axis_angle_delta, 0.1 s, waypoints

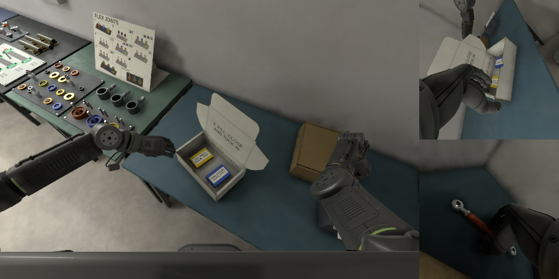R 436 -575 -1, -1 -1 -100, -42 -91 1, 14, tips 14 21 90, 14 59 91, 5 37 62, -8 34 56, -18 33 50. L 441 163 133, 27 -11 -96, 4 99 -10, 44, tips 13 -11 104, 18 -67 105, 3 -67 105, -10 -68 102, -23 -69 92. Base. Head 0 56. Camera 125 0 703, 56 0 -83, 0 -100 0

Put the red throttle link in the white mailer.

right position: 0.0 0.0 -0.2; rotation: 0.17 -0.96 -0.21 0.1; gripper: 1.5; thumb: 0.0 0.0 0.0; index: 0.0 0.0 0.0; middle: -0.1 0.0 0.0; ring: 0.0 0.0 -0.1; little: 0.0 0.0 -0.1
left position: 0.0 0.0 0.0; rotation: 0.80 0.14 0.59 0.3; gripper: 4.4; thumb: 0.1 0.0 0.0; index: 0.0 0.0 0.0; middle: 0.0 0.0 0.0; ring: 0.0 0.0 0.0; little: 0.0 0.0 0.0
base: 0.0 0.0 0.0
head: 0.6 0.0
